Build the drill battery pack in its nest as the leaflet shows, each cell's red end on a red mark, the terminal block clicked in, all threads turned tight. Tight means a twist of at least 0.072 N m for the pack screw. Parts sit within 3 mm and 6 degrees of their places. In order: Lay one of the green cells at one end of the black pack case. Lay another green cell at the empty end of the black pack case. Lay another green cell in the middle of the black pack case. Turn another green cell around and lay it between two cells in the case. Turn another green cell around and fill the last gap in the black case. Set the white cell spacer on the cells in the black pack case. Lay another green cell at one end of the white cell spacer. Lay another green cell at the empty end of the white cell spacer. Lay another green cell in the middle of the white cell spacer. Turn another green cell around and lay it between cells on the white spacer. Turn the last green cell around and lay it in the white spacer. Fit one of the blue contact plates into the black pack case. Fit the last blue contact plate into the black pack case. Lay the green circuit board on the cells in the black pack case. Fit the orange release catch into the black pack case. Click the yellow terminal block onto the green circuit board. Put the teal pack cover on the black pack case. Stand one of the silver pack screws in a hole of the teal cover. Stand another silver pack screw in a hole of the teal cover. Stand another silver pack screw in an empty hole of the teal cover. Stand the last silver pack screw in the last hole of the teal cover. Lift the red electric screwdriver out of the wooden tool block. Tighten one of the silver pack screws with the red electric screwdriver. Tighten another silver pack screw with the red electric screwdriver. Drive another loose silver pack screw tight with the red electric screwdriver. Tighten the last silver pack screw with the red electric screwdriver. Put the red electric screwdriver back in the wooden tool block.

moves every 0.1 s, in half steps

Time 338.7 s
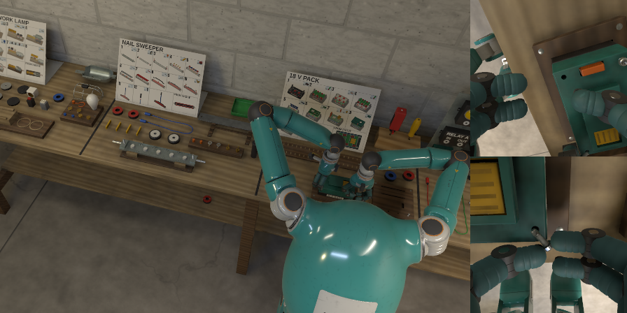C549 R643853508501600500598499478002t500490629i512509631m488509630e715786501 L607842518501600501556499583033t500526629i512476631m488476631e537759525

Rt500498500i500499500m500495500
Rt500499500m500498500
Rt500501499i500498499m500501500
Ri500499499m500501500
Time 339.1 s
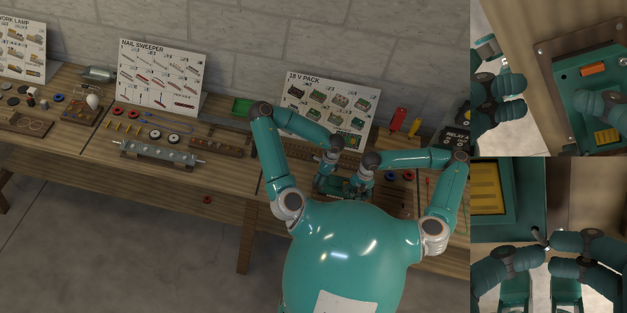C549 R643853508501600500598499478002t500489630i512509631m488507630e715786501 L607842518501600501556499583033t500526629i512476631m488476631e537759525

Ri500498499
hold
hold
R500498500
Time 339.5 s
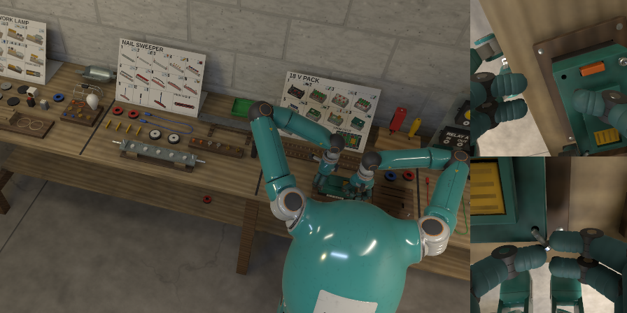C549 R643853508501600500598499478001t500490629i512509631m488507630e715786501 L607842518501600501556499583033t500526629i512476631m488476631e537759525

R500494500
R501490501
R500488500
R500486500e500484497
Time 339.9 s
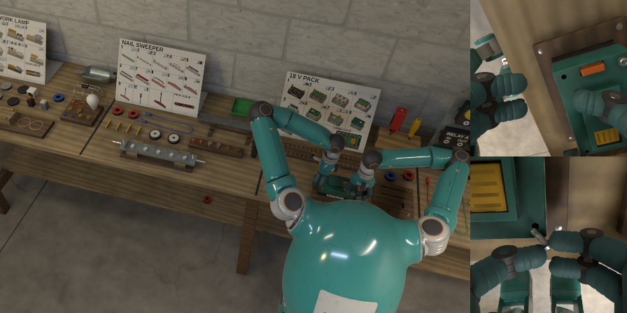C549 R643851508501600500598499478001t500490629i512509631m488507630e716785501 L607842518501600501556499583033t500526629i512476631m488476631e537759525

R500484500
hold
hold
hold
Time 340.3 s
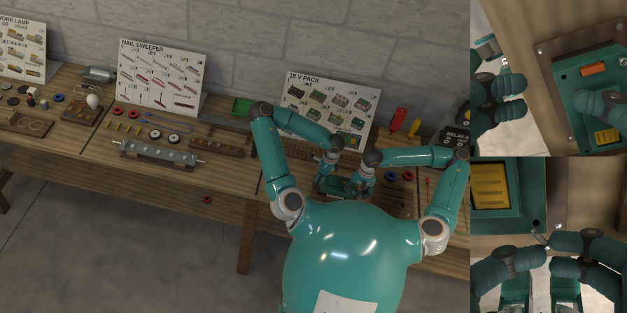C549 R643850508501600500598499478001t500490629i512509631m488507630e715783500 L607842518501600501556499583033t500526629i512476631m488476631e537759525

R511502502500494500500
R524504506500486500500
R539508511500474500500
R550512516500466500500
